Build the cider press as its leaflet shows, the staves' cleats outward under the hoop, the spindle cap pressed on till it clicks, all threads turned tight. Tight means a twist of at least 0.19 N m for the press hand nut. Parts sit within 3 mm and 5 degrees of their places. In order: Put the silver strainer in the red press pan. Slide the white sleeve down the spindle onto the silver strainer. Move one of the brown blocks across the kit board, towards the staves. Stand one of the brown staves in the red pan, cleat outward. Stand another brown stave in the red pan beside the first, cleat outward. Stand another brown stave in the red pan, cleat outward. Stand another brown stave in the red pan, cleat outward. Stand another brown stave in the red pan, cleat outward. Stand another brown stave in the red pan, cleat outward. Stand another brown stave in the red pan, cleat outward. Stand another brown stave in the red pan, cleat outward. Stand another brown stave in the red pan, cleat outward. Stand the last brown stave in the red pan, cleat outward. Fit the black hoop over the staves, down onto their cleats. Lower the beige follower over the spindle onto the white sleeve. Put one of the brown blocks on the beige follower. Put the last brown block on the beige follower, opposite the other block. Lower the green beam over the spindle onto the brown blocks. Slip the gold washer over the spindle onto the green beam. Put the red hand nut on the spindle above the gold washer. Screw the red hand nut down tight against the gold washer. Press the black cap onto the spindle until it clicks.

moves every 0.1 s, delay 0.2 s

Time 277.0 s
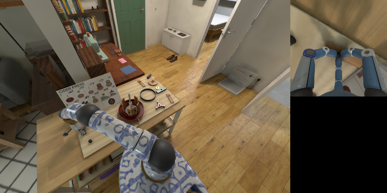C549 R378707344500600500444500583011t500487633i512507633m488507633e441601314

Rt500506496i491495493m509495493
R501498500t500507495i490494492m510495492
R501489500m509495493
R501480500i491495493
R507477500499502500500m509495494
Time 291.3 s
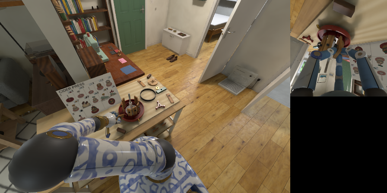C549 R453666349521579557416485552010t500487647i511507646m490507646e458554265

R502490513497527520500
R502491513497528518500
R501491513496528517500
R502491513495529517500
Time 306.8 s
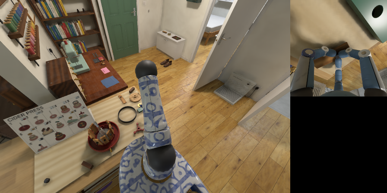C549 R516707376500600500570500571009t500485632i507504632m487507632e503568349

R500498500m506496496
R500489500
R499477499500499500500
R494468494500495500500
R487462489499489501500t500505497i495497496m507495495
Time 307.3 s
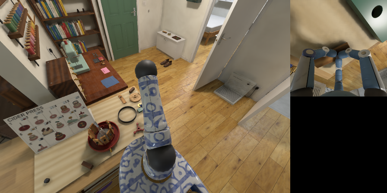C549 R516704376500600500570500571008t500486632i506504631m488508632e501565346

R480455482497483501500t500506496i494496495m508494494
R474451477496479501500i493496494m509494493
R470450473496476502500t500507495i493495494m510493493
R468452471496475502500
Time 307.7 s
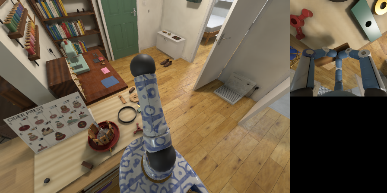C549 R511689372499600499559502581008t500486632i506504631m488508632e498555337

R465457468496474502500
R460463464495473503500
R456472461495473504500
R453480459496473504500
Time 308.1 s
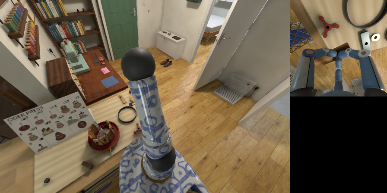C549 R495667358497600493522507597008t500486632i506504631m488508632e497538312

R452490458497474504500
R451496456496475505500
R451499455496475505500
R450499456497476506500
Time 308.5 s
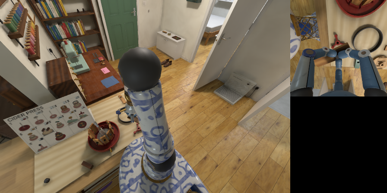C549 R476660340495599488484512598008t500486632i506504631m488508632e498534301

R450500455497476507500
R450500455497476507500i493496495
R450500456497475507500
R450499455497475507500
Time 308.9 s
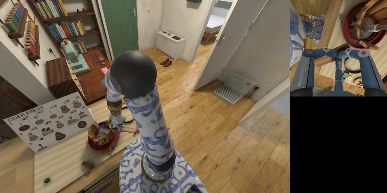C549 R456660322493598482450512586008t500486632i506504631m488508632e493534297

R451500455497476508500
R451500455498477508500
R450500455498477509500e476509495
R451501456498476509500
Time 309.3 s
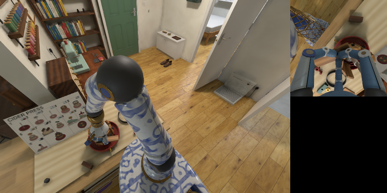C549 R435660303492597476423509563008t500486632i506504631m488508632e485537296

R455506459498476509500
R461513465498477509500m509492492
R470525474498478510500
R480538482499478510500
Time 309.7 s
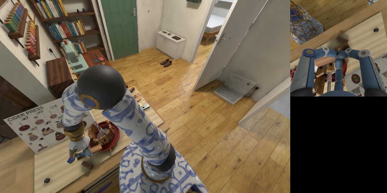C549 R416662286490595471406500533008t500486632i506504631m488508632e474542295

R490549491499479510500
R496554497499480510500
R499545500499484508500i494497496
R500531500499489506500
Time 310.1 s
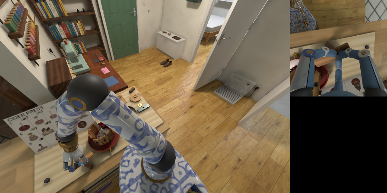C549 R409679280488593467401488502008t500486632i506504631m488507632e461556306

R500516500500495503500
hold
Ri496497497m508493493
Rt500505496i497498499m506494494
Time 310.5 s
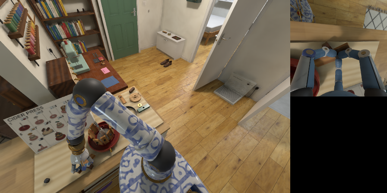C549 R409690280487592464402481488008t500486632i506504631m488507632e458562311

hold
hold
hold
hold
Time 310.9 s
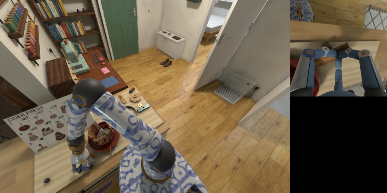C549 R408690280486592464402481488008t500485632i506504632m487507632e458562311

hold
R502508503
R503516506500499500500
R504519508
R503517507500500501500
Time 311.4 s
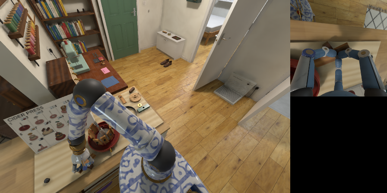C549 R409692280487592464402481488008t500485632i506504632m487507632e457563312

R503510504
hold
hold
R500500500
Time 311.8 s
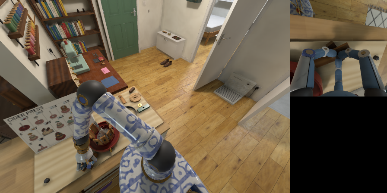C549 R410698283486592464403480488008t500485632i506504632m487507632e456569316

hold
hold
Rt500503498i499499499m503497497
Rt500501500i499500500m501500500
Rt500499500i501500500m499501500
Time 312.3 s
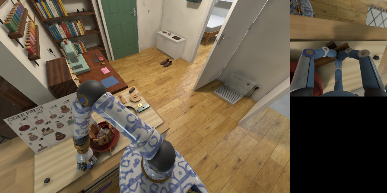C549 R410698283486592464403481488008t500485632i506504632m487507632e455569316

Rt500498500i502501500m498501500
Rt500497500m498501500
Rt500497500i503502500m497501500
Rt500492500i511507500m493504500
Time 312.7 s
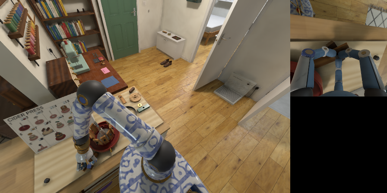C549 R410698283486592464403481488011t500484632i508504632m486508632e456569316

Rt500492500i513507500m493504500
Ri510506501
Rt500498501
Ri502501501
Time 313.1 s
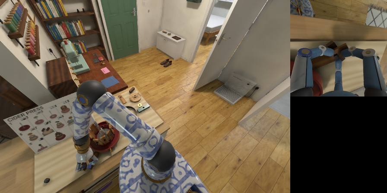C549 R410698283486592464403481488030t500476632i518510632m480511632e456569316

hold
hold
hold
hold
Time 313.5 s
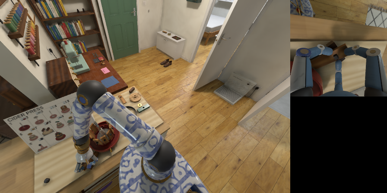C549 R410698283486592464403481488034t500475633i521512633m478512632e456569316

Rm500500501
R501495501
R502486505501499500500
R502483505503498499500
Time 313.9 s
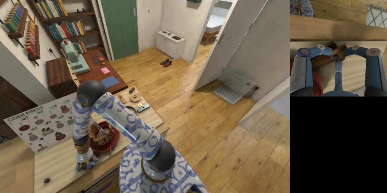C549 R410698283486592464403481488034t500475633i521512633m478512633e456568316

R501487501507496499500
R499491496513492497500
R498492491520487496500
R496492488524484494500
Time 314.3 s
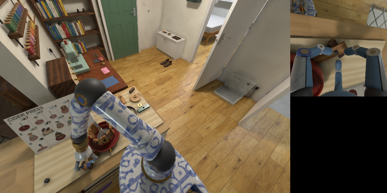C549 R411692284489595470403483482034t500475633i521512633m478512633e456561306

R495492487526482492500
R495493487528481490500
R496495486528481488500
R495497486527481486500
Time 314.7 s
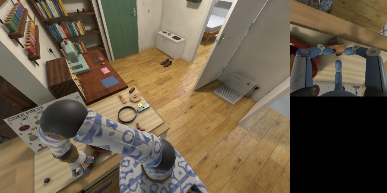C549 R410690281499600497409498460034t500475633i521512633m478512633e453558281

R495500488526482485500
R496503489526482483500
R496505488526483482500
R496508488525484480500
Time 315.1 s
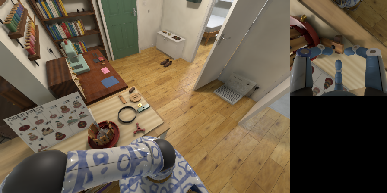C549 R408688277514593534425532442034t500475633i521512633m478512633e451566255

R497510488523486478500
R497512489522487478500
R497512490521489478500
R499510492518491480500
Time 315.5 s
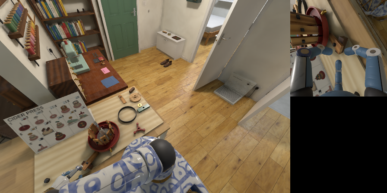C549 R407690273527566570458574447034t500475633i521512633m478512633e445594237

R500508495513494484500
R500505498508497490500
R501503499
hold
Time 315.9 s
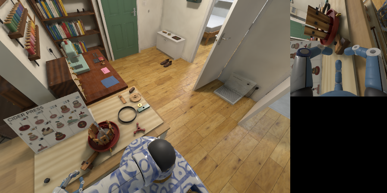C549 R406693270532541585484591462034t500475633i521512633m478512633e444615235

hold
hold
hold
hold
R499500501
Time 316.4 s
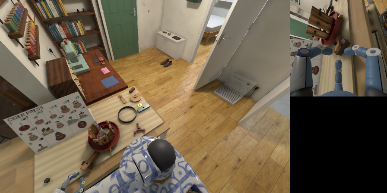C549 R406693270532539586486592464034t500475633i521512633m478512633e444616235

hold
R500500501
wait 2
R500500500t500507500i497498501m503498501
hold
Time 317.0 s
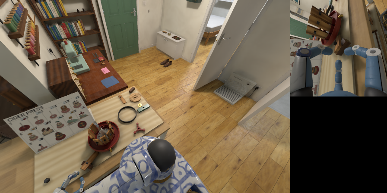C549 R406693270532539586486592464034t500475633i521512633m478512633e444616235

Rt500507500i497498501m504498501
Rt500505500i497498501m504498501
Ri496498501
Rt500501501m504498501
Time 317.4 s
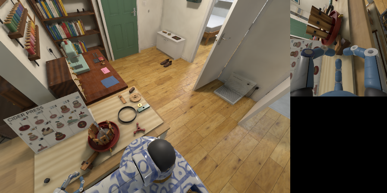C549 R406693270532539586486592464023t500483633i518510634m482510634e444616235

Ri496498501
Rt500500501m503498501
Rt500500501i499499501m502499501
Rt500500501i500500502m501500502
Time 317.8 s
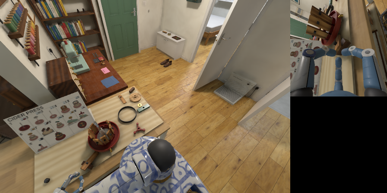C549 R406693270532539586486592464016t500484634i514508636m486508636e444616235

Ri501501502m499501502
Rt500500501i501501502m499501502
R500500501t500499502i503502504m497501504
R501503506501500499500m497501504
R501506512502501499500i503502503m497502503
R503507515i503502503m497502503
R504506514t500500501i503502503m497502503
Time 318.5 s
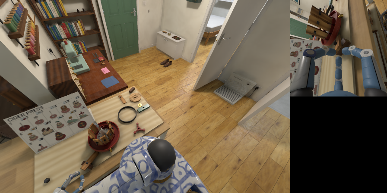C549 R406694271533538587487592464021t500483636i517510640m483509641e444616235

R503503508t500499501i503502503m497502503
Rt500497504i503502503m497502503
Rt500493507i503501502m497502502
Rt500493507i502501502
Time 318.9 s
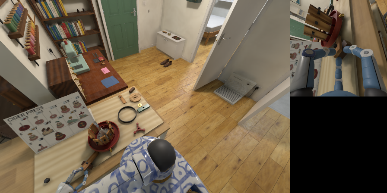C549 R407696277534537587487593466027t500483638i521512644m479512645e443617237

Rt500494505
Rt500507502i494497501m506497501
Rt500507502i494497501m506497501
Rt500508501i494497501m506497501
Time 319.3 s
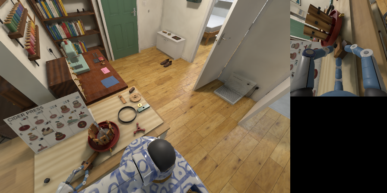C549 R407696276533537587487593466036t500475646i523513647m477513646e443617236

Rt500507500i493496500m507496500
Ri494496499m506496499
hold
Rt500505499i494496498m506495498
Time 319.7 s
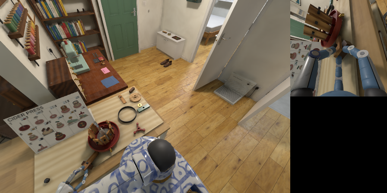C549 R407696276533537587487593465020t500484647i516510648m484510648e443617236

Rt500508497i493494496m507494497
Rt500510497i492493496m508492497
Rt500512495i494492496m507491496
Rt500513494i495491496m505491496
Rt500515491i497491496m503490495
hold
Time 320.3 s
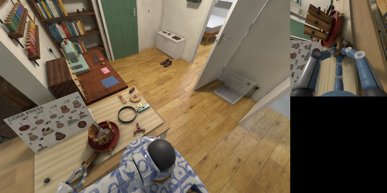C549 R407696276533537587487593466010t500487647i510507646m489508647e443617236

R500498499
R498491494
R496482490
R496471490
R496464496499500500500e504471495
R494466506496500500500
